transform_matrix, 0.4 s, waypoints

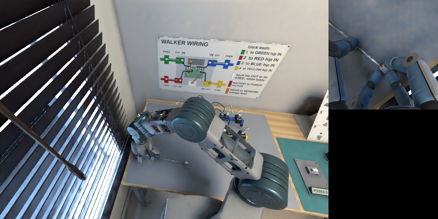R 360 355 20, 1 1 -100, 1 100 1, 69, tips 0 -70 157, 18 0 158, 0 18 157, -18 0 157. Base. Camera 17 178 805, 65 13 -75, 19 -98 0
matrix: -1.000 0.009 0.007 0.360 0.009 1.000 0.010 0.355 -0.007 0.010 -1.000 0.020; gripper: 0.069; thumb: 0.000 -0.070 0.157; index: 0.018 0.000 0.158; middle: 0.000 0.018 0.157; ring: -0.018 0.000 0.157
base: 0.000 0.000 0.000

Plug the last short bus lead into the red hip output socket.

matrix: -1.000 0.013 0.003 0.360 0.013 1.000 0.001 0.356 -0.003 0.001 -1.000 0.014; thumb: 0.000 -0.070 0.158; middle: 0.000 0.019 0.160; ring: -0.019 0.000 0.157
base: 0.000 0.000 0.001
